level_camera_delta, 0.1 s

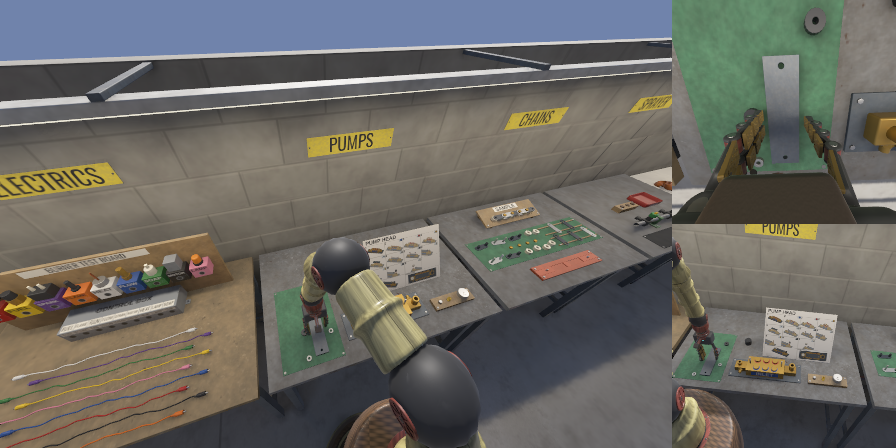R -82 1008 403, 0 100 0, 95 0 30, 65. Base. Camera 1057, 0 69 72, 100 0 0

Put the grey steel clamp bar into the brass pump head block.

R502501491
